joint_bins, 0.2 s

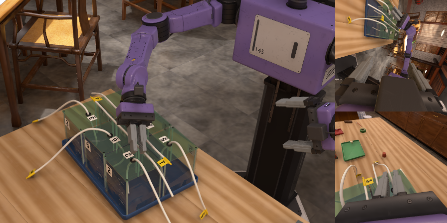R joints 82 29 98 65 93 41 -51, 737 -52 197, 54 65 -53, 83 -51 22, 14. L joints 132 48 37 68 38 -103 24, 565 260 354, -4 -90 -44, -9 -44 89, 94. Torso joints 728. Camera 1385 564 966, -63 -51 -59, -66 75 5

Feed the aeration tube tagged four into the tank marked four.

129 131 128 132 127 128 130 38 128 128 128 128 128 128 128 255 128
